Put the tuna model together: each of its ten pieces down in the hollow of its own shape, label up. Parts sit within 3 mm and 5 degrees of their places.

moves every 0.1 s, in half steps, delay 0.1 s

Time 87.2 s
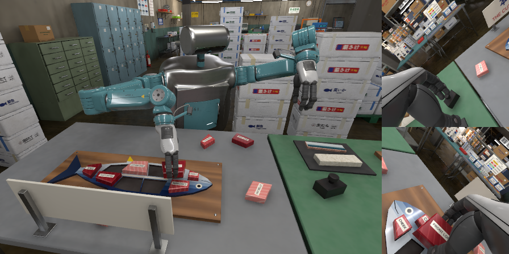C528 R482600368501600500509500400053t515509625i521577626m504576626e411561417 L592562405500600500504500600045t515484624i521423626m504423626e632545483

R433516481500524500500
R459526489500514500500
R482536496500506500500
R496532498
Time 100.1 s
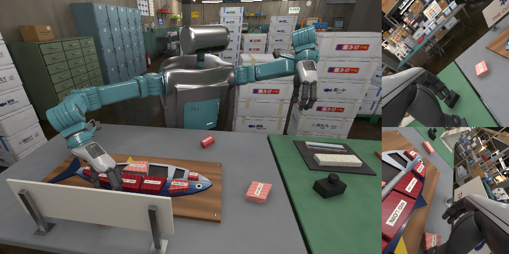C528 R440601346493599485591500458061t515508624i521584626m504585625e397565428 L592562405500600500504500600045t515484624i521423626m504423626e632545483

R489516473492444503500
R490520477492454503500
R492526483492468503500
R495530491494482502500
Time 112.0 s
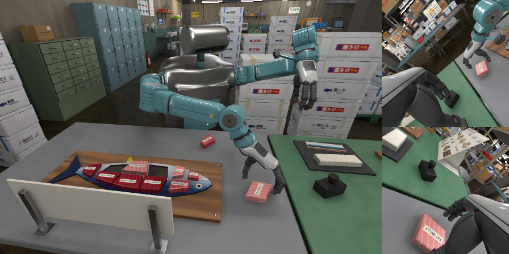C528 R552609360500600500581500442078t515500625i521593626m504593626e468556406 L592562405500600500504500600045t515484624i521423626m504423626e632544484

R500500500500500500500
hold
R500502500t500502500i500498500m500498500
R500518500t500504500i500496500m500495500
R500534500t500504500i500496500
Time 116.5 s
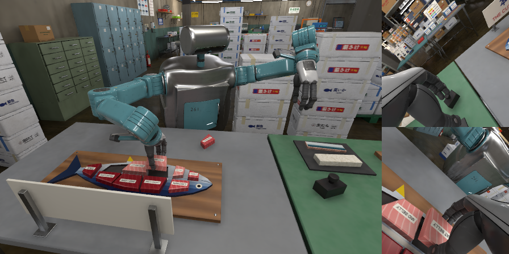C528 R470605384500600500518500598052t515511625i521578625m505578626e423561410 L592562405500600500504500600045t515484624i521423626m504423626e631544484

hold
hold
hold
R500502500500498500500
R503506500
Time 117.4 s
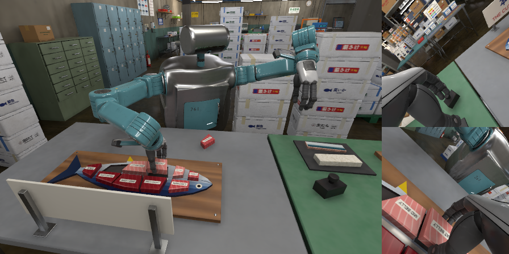C528 R470609384500600500516500599052t515511625i521578625m505578626e423562410 L592562405500600500504500600045t515484624i521423626m504423626e632544484

R500518500
R500516500
R500510500
hold
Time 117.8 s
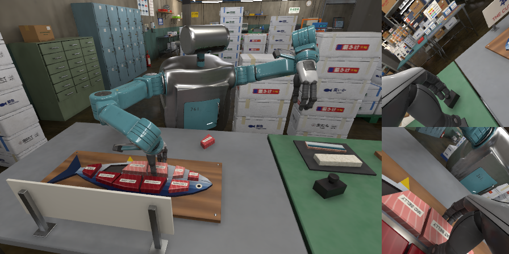C528 R470613384500600500516500599052t515511625i521578625m505578626e423564410 L592562405500600500504500600045t515484624i521423626m504423626e632544484

hold
R500502500t501506500i499497500m500497499
R499502498t500502500i500499500m500499500
Rt500499500i500501500m500501500
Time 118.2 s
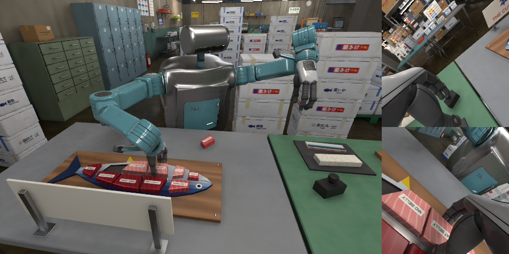C528 R470613384500600500516500599052t516511625i521578625m505578626e423564410 L592562405500600500504500600045t515484624i521423626m504423626e632544484

R499498498t500499500m500501500
R500488500t500498500i500502500m500502500
R500474500t500497500i500503500m500503500
R500462500
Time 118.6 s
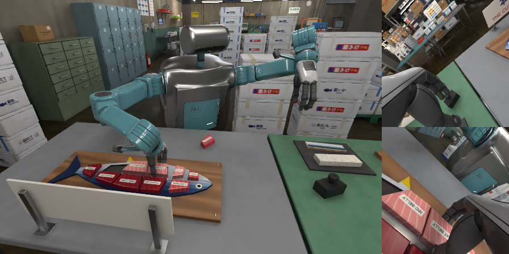C528 R470612383500600500516500599056t516509625i521580626m504579626e423564410 L592562405500600500504500600045t515484624i521423626m504423626e631544484

R500460500t500499500i500503500m500504500
R500474500t500502500
hold
hold
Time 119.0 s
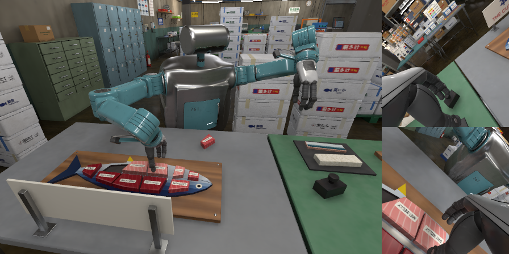C528 R470605383500600500516500599061t516508625i521583626m504583626e423561410 L592562405500600500504500600045t515484624i521423626m504423626e632544484

hold
R506486505500496500500t499498500i500503500m500502500e503480500
R514472515500490500500e506468501
R535474536500476500500e513476497
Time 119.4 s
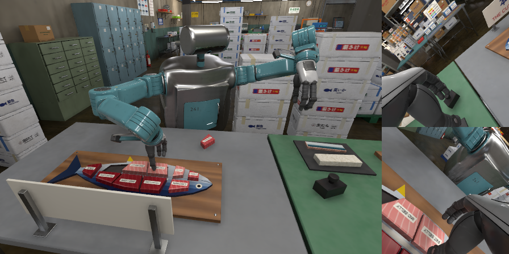C528 R470603384500600500515500599062t515509625i521585626m504585626e424560410 L592562405500600500504500600045t515484624i521423626m504423626e632544484

R554486557500462500500e525486493
R570494575500452500500e540478489
R579494586500444500500e556472487
R581498589500442500500e569482485
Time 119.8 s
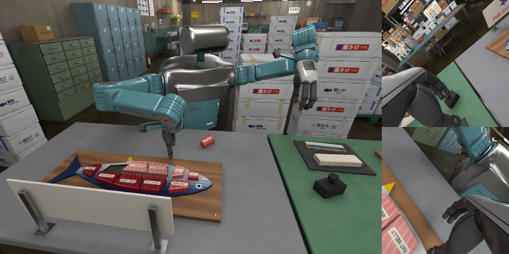C528 R483600397500600499485501599064t515507625i521586626m504586626e429555408 L592562405500600500504500600045t515484624i521423626m504423626e631544484

R583500588502442499500e580486486
R583502590502442499500e591482490
R581500589502442499500e603470499
R578504584502444499500e605478505
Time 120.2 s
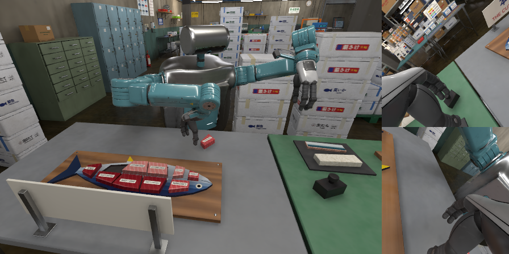C528 R500601416500600499445501584064t515507625i521586626m504586626e445551406 L592562405500600500504500600045t515484624i521423626m504423626e631544484

R571510579501448502500e601490510
R560520568500456500500e590504512
R549526553502466499500e573512512
R530532532502478499500
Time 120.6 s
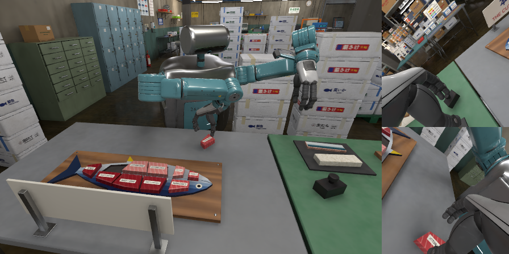C528 R514603432499600499419500559064t515507625i521586626m504586626e467548408 L592562405500600500504500600045t515484624i521423626m504423626e631544484

R515532516502490499500
R506520505
hold
R500500500
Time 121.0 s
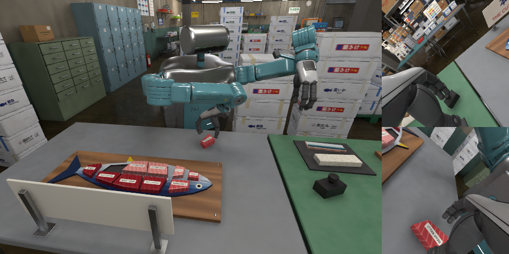C528 R517608435500600500415500553064t515507625i521586626m504586626e474551409 L592562405500600500504500600045t515484624i521423626m504423626e631544484

hold
R499504498t500502500i500498500m500497500
R499518498t500504500i500496500m500495500
R500534500i500496500m500495500
R500540500t500504500i500495500m500495500
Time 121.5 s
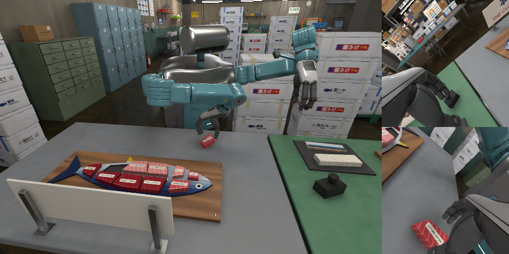C528 R517610435500600500415500553060t515509625i521584626m504583626e474552408 L592562405500600500504500600045t515484624i521423626m504423626e632544484

R500534500t500504500i500495500m500495500e504512499
R500520500t500504500i500495500m500494500
Rt500504500i500495500m500494500
Rt500504500i500495500m500494500
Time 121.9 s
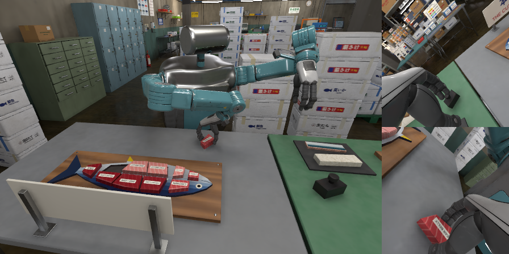C528 R517617435500600500415500553050t515513625i521578626m504577626e474556408 L592562405500600500504500600045t515484624i521423626m504423626e632544484

Rt500504500i500495500m500494500
Rt500504500i500494500m500494500
Rt500500499i500494500m500499500
Ri500494500m500500499
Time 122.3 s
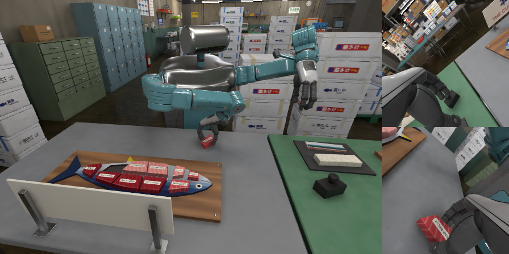C528 R517617435500600500415500553041t515517625i521572626m504571626e474556408 L592562405500600500504500600045t515484624i521423626m504423626e631544484

Rt500505499i500498499m500497499
Rt500510499i500497499m500496499
Rt501515499i500495499m500495499
Rt501513499i499494499
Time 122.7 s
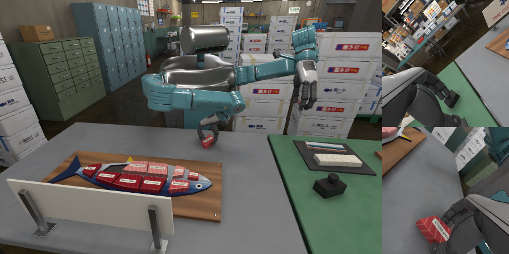C528 R517617435500600500415500553039t515516624i521570625m504570626e474556408 L592562405500600500504500600045t515484624i521423626m504423626e631544484

hold
R500496500t501511498
R500482500t500509499i500495499
R497462500t500508499
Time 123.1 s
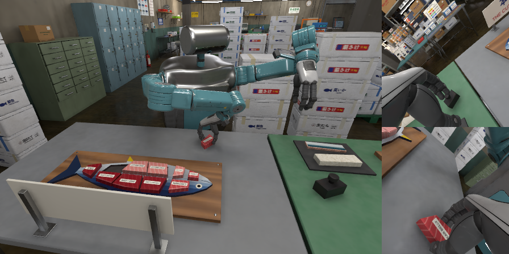C528 R517617435500600500415500553038t515517625i521570626m504570626e474555408 L592562405500600500504500600045t515484624i521423626m504423626e631544484

R487442493500504500500i500496499m500496499
R469432483500510500500t500507499
R440442468500518500500e425464492
R413462453500526500500e394472491
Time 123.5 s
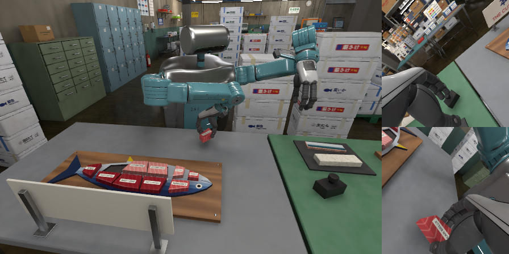C528 R514606433500600500417500556039t515517625i521571626m504570626e470550408 L592562405500600500504500600045t515484624i521423626m504423626e632544484

R400480446500530500500t500507499i500497499e378492493
R398492443500532500500e380490505
R396498441500532503500e381486516
R396498444501532502500e389496523
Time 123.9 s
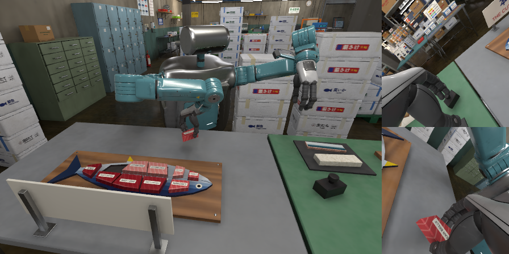C528 R495600422501600500431501572039t515517624i521570625m504570626e445546407 L592562405500600500504500600045t515484624i521423626m504423626e632545484

R396500444501532502500e397506527
R395500442498532501500e406496535
R395500442498532501500e415500538
R396498444498532501500e427508536
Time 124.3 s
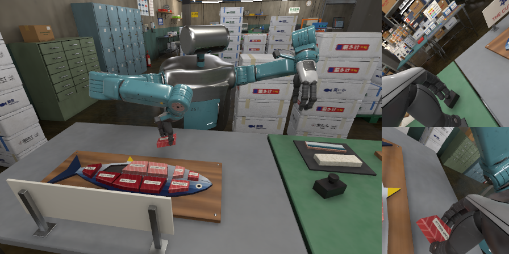C528 R472600410501600500450500586039t515517624i521571625m504570626e423546413 L592562405500600500504500600045t515484624i521423626m504423626e632545484

R398500443500532503500
R400500443500530503500e449512529
R407502448498528501500e464498525 Le500502497
R416502454498524501500e479488522
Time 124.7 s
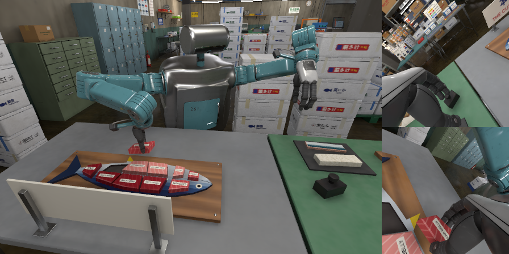C528 R450600398501600501471500596039t515517624i521570625m504570626e409549420 L592562405500600500504500600045t515484624i521423626m504423626e632544484

R428504459498522501500e490486513
R440508465498518501500e495496504
R455514471498514501500
R469520483498508501500
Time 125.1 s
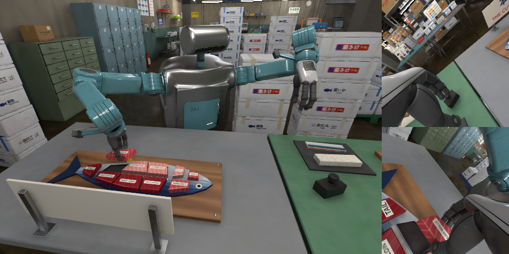C528 R435602390501600501487500599039t515517624i521571625m504570626e405547424 L592562405500600500504500600045t515484624i521423626m504423626e632545483

R485522491500504503500
R496518495
R502510499
hold
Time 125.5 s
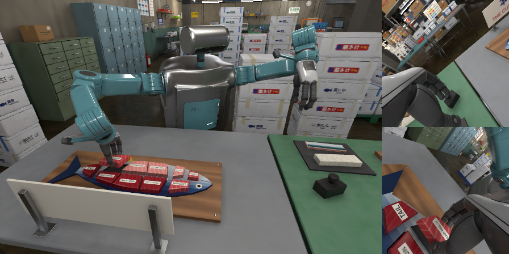C528 R431606387500600500492500600039t515517624i521570625m504570626e405549423 L592562405500600500504500600045t515484624i521423626m504423626e631545483

hold
R500500500
hold
R500502500500498500500
R500506500
R500514500500498500500
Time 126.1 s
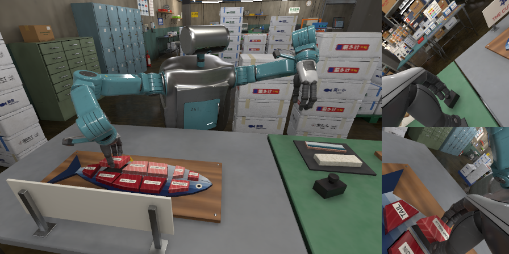C528 R431607387500600500491500600039t515517624i521570625m504570626e404549423 L592562405500600500504500600045t515484624i521423626m504423626e631545483

R500518500
R500520500
R500518500
R500518500
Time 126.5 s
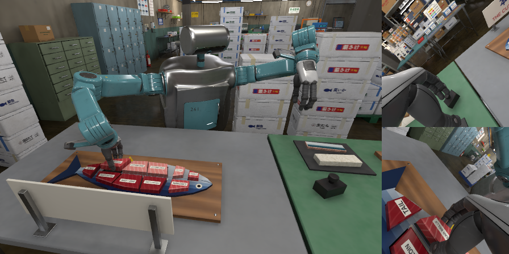C528 R431610387500600500490500599039t515517624i521570625m504570626e405551423 L592562405500600500504500600045t515484624i521423626m504423626e631545483

R500516500
R500510500
hold
hold
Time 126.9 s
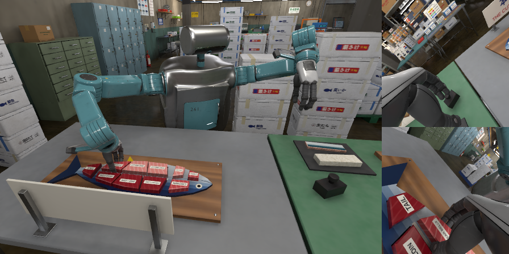C528 R431613387500600500490500600039t515517624i521571625m504570626e405552422 L592562405500600500504500600045t515484624i521423626m504423626e631545483

Rt500503500i500499500m500498499
R500502497t500499500i500499500m500499500
Ri500501500m500501500
R499498496t500498500i500502500m500502500
R499488496t500497500i500503500m500503500
R500476497t500496500m500502500
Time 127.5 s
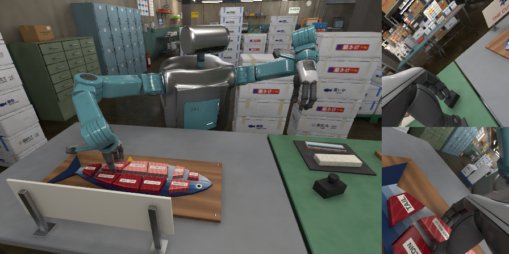C528 R431613387500600500490500600041t515517624i521572625m504572626e405552422 L592562405500600500504500600045t515484624i521423626m504423626e631545483

R502464499t500495500i500502500m500502500
R500460500t500495500i500501500m500501500e500482503
R500474500t500499500i500502500m500504500e501486502
R500490500t500503500m500503500e502494503
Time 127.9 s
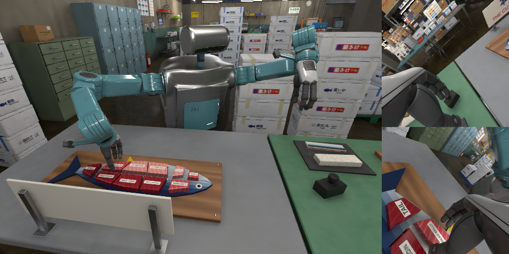C528 R431607387500600500490500600047t515513624i521575625m504575626e405550423 L592562405500600500504500600045t515484624i521423626m504423626e631545484

Rt500504500e501498502
Rt500504500i500501500
hold
R501498502500502500500t500498500i500504500m500503500
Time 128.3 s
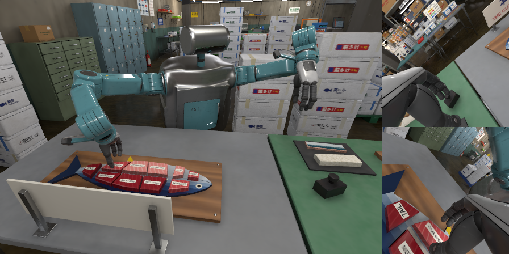C528 R431605387500600500490500600047t515515624i521576625m504577626e405549423 L592562405500600500504500600045t515484624i521423626m504423626e632545484

R503484508500512500500t500492500i500509500m500508500
R509466515500524500500t500487500i500514500m500513500
R517458532500536500500t500484500i500516500m500516500
R524460544500544500500i500511500
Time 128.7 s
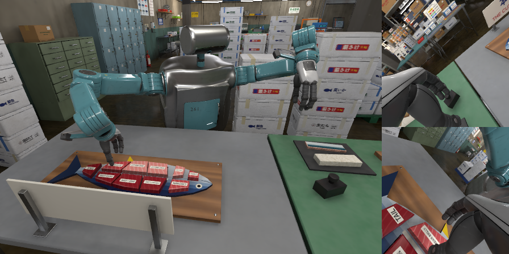C528 R432602388500600500499500600061t515509625i521585626m504585626e404548424 L592562405500600500504500600045t515484624i521423626m504423626e632545484

R530464555500552500500
R535466562502556499500
R538466569500560497500
R539468571500562497500
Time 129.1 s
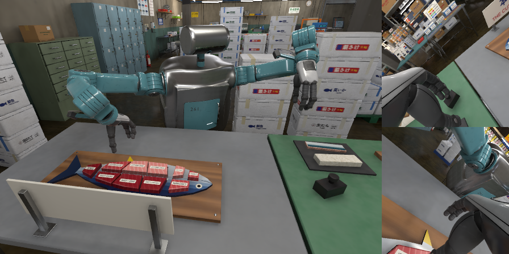C528 R438594399499600499534501594084t515498624i521596626m504596626e395549433 L592562405500600500504500600045t515484624i521423626m504423626e632545484

R539472571502560499500
R537476567502558499500
R534478560502554499500
R528482549503550498500
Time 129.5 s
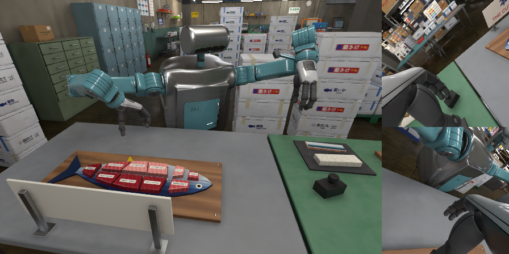C528 R446588414499600499571501571084t515498624i521596626m504596626e386557444 L592562405500600500504500600045t515484624i521423626m504423626e632545484

R521486537503542498500
R514490525500532497500
R507496512499518498500
hold
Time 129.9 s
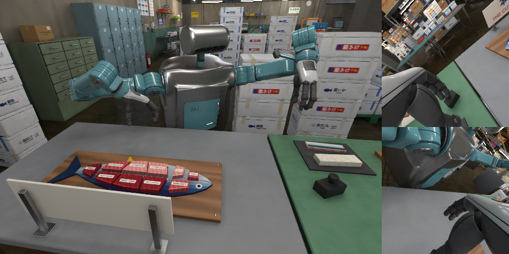C528 R450584422500600500589500546084t515498624i521596626m504596626e382563451 L592562405500600500504500600045t515484624i521423626m504423626e632545484

hold
R499500498502500499500
hold
R500500500
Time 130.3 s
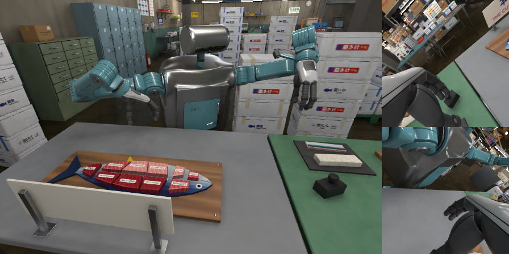C528 R451584423500600500590500543084t515498624i521596626m504596626e382564452 L592562405500600500504500600045t515484624i521423626m504423626e632545484

hold
hold
hold
hold
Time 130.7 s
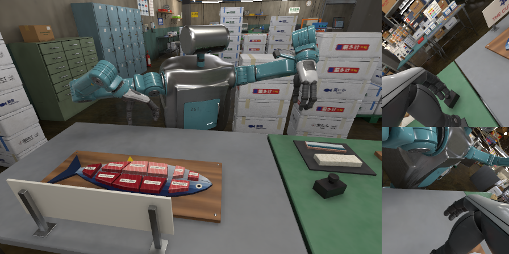C528 R451584423501600500590500543084t515498624i521596626m504596626e382564452 L592562405500600500504500600045t515484624i521423626m504423626e632545484

hold
hold
hold
hold
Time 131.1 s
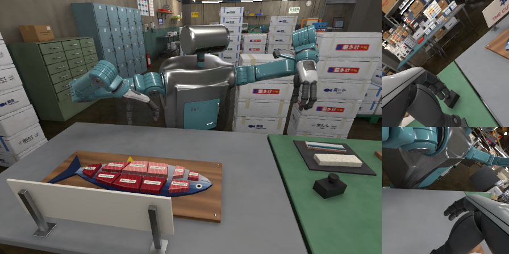C528 R451584423501600500590500543084t515498624i521596626m504596626e382564452 L592562405500600500504500600045t515484624i521423626m504423626e632545484

done
